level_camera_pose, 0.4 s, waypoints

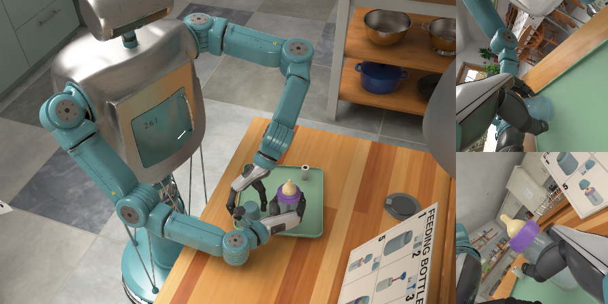R 109 994 836, 27 1 96, 96 0 -27, 13, tips 15 29 122, 21 63 123, 5 51 124. L -6 1034 813, 12 91 -41, 96 0 28, 58, tips 15 -9 125, 21 -82 126, 4 -81 125. Base. Camera 1067, -4 70 71, 100 6 0
R527749459527501596596500473013t500500500i500500500m500500500 L499759453512591459596500528058t500500500i500500500m500500500 B500500500

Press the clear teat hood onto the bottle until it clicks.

R527749459527501596596500473000t501515496i500495499m500496499 L499758453512591459596500528044t500494500i500508500m500509500
